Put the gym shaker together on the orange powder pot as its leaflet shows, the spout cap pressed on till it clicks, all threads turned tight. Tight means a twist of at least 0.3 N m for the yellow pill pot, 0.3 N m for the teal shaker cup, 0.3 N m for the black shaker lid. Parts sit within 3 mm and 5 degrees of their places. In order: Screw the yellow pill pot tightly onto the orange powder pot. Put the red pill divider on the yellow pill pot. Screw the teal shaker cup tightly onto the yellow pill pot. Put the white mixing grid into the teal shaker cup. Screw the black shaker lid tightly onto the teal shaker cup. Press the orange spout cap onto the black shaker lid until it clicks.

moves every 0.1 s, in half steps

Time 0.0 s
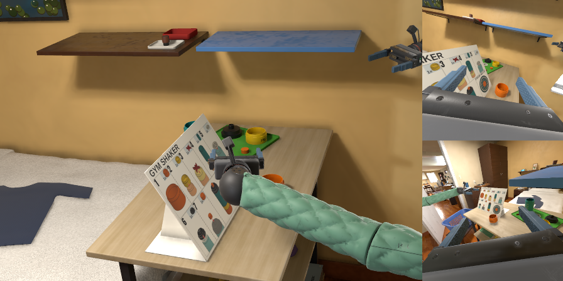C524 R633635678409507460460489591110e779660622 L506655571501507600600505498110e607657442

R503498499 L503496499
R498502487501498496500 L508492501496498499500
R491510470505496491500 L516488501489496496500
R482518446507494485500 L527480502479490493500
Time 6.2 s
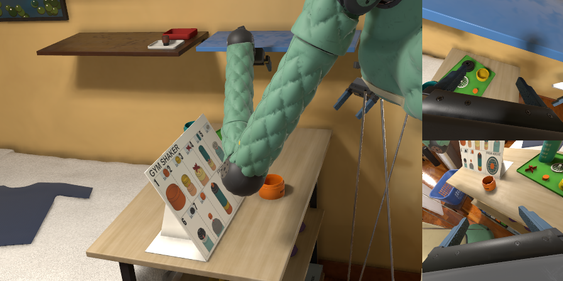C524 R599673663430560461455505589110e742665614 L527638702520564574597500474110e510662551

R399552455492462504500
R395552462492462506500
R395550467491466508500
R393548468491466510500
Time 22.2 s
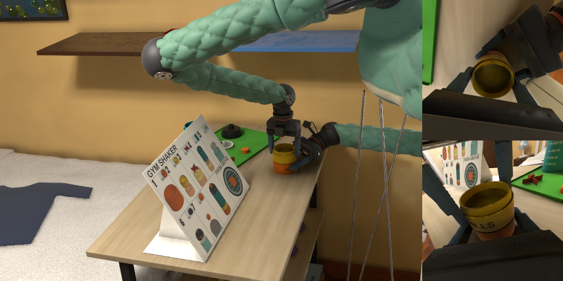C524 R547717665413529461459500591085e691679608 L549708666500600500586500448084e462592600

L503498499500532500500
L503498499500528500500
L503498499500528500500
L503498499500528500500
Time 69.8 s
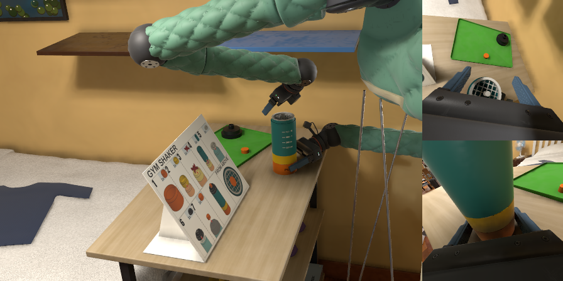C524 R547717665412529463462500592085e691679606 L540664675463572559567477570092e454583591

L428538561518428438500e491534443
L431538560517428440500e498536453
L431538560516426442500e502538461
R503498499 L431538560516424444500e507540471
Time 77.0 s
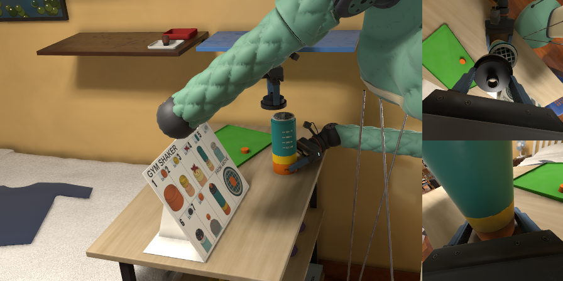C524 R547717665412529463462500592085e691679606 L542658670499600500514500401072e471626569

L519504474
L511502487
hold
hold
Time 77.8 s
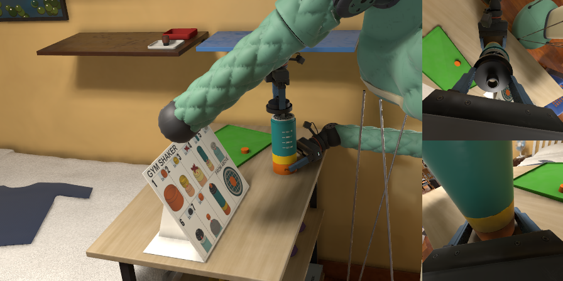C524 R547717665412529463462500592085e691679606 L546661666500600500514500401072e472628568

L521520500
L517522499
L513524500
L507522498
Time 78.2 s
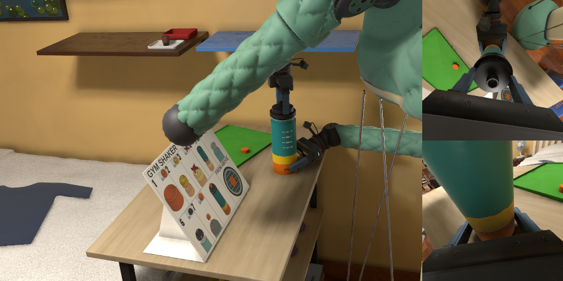C524 R547717665412529463462500592085e691679606 L549666666500600499514500401072e474631568

L505516497
L503508499
hold
hold
hold
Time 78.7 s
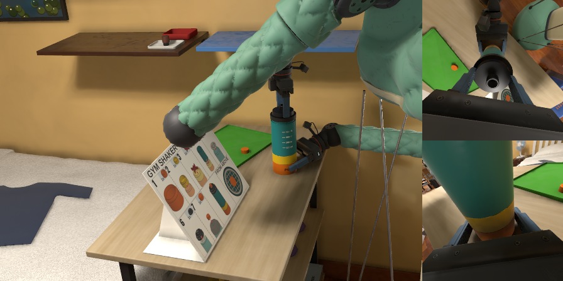C524 R547717665412529463462500592085e691679606 L549668666500600500514500401072e474631567

L503498499500522500500
L503502499500548500500e480474510
L503500499500578500500
L503500499500602500500
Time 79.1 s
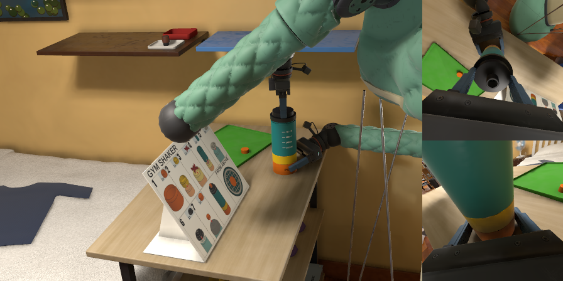C524 R547717665412529463462500592085e691679606 L549668666500600500484500401072e471627569

L502500501500616500500e467448525
L502500501500618500500
L503500499500618500500
L504500499500616500500e475452526
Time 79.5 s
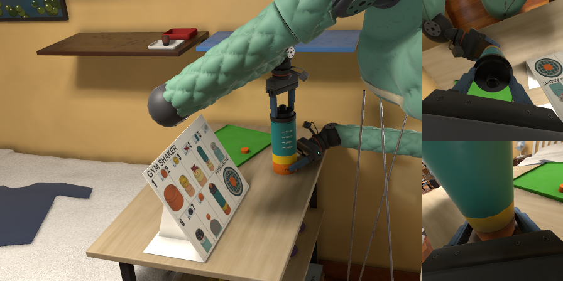C524 R547717665412529463462500592085e691679606 L549668666500600500416500445072e465617573

L504500499498618499500
L502500501498620499500
L503500499500618500500
L504500499500620500500e482452524
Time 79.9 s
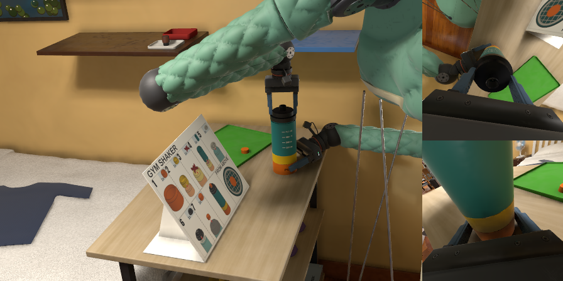C524 R547717665412529463462500592085e691679606 L549668666500600500404500526072e460607578

L504500499500618500500
L504500499498620499500
L504500499500616500500
L504500499500616500500e488456525
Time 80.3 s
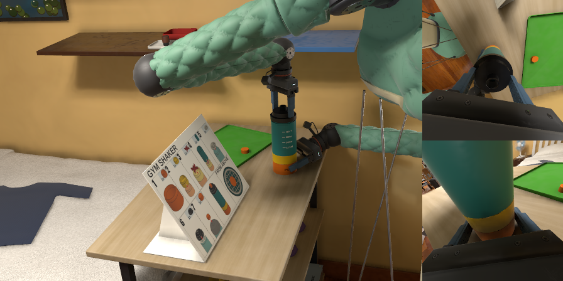C524 R547717665412529463462500592085e691679606 L549669666500600500454500589072e457598582

L503500499498620499500
L503500499498620499500
L504500499500620500500
L504500499499618502500
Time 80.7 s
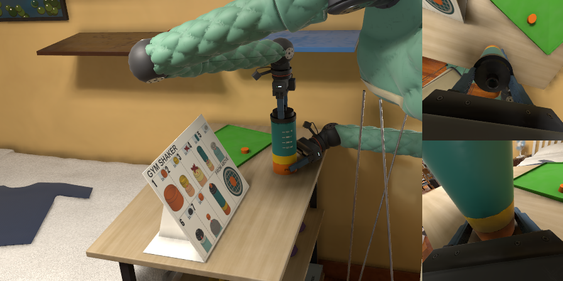C524 R547717665412529463462500592085e691679606 L549669666500600500536500593072e455589586

L504500499499618502500e495460528
L503500499500616500500
L503500499500618500500
L503500499500618500500e498458527
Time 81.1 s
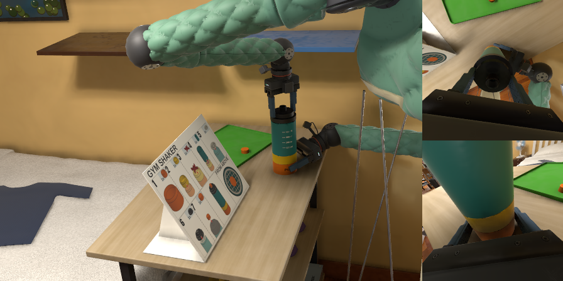C524 R547717665412529463462500592085e691679606 L549669666500600500594500535072e454581591

L504500499499618502500
L503500499500618500500
L503500499500616500500
L503500499500610500512
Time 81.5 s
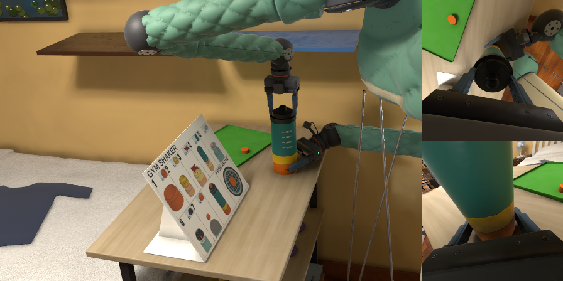C524 R547717665412529463462500592085e691679606 L549669666500600500588500453072e453572596

L503500499499570502500
L503500499500528500500
hold
L503498499500492500500
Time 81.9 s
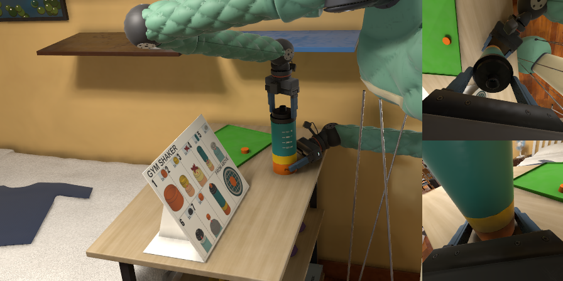C524 R547717665412529463462500592085e692679606 L549669666500600500570500428084e454569598

L504496499499454502500
L504494499499412502500e501526490
L504496499500390500500
L503496499502386501500
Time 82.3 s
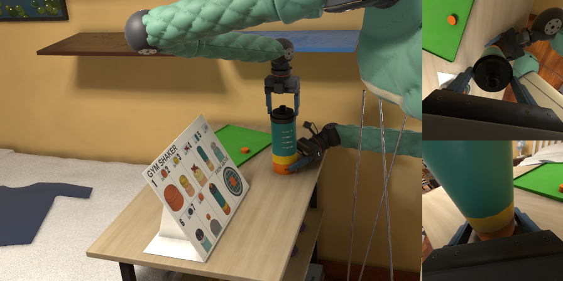C524 R547717665412529463462500592085e692679606 L549669666500600500596500471084e454574595

L503498499502384501500
L503498499499386502500
L503498499500384500500e505538483
L503498499500384500500
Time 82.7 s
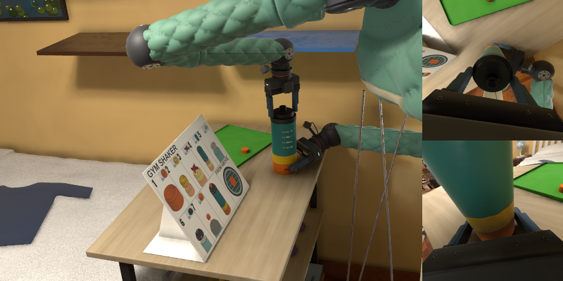C524 R547717665412529463462500592085e692679606 L549669666500600500587500550084e454583591

L503498499502384501500
L504500499499386502500
L504498499499386502500
L504498501500386500500e509538484
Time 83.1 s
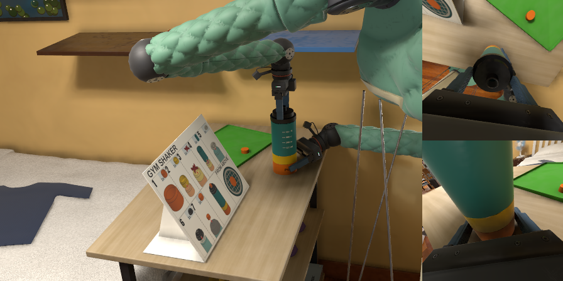C524 R547717665412529463462500592085e692679606 L549669666500600500523501597084e455591586

L503498499502386501500
L503498499501386503500
L503498499499384502500
L504498499500384500500e514540483
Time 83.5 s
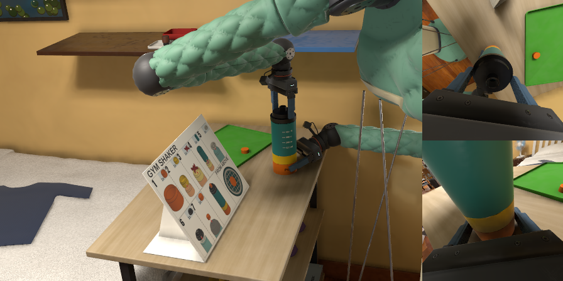C524 R547717665412529463462500592085e692679606 L549669666500600500444500583084e458600582

L504498499500386500500
L503498499502386501500
L503498499502386501500
L503498499500388500500e518540483
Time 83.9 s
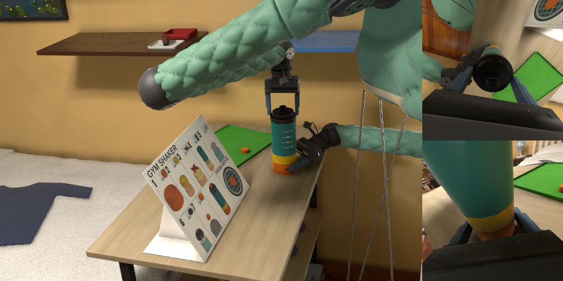C524 R547717665412529463462500592085e692679606 L549669666500600500401500516084e461608577

L504498499499388502500
L503498499499394502460
L503498499500430500460
L503498499500472500460
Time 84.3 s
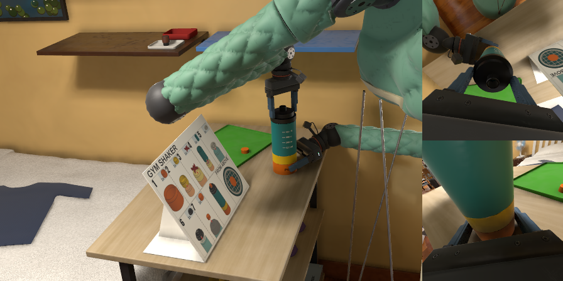C524 R547717665412529463462500592085e692679606 L549669666500600499414500450072e464616573

L502498501502496501460
L502498501502508501490
L503498499500550500490
L504498499500594500490e480458523
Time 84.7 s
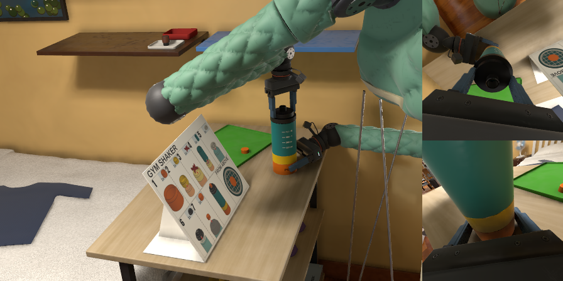C524 R547717665412529463462500592085e691679606 L549669666500600500409500459072e464615574

L504498501500618500500
L502498501500622500500
L503498499500626500500
L503498499500624500500e481450526
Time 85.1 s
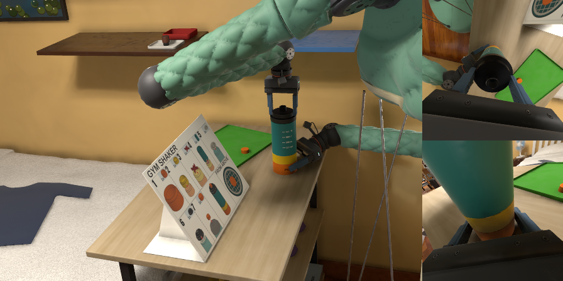C524 R547717665412529463462500592085e691679606 L549669666500600500409500542072e459605578

L504498499500626500500
L504498499500624500500
L504498499500622500500
L503498499500620500500
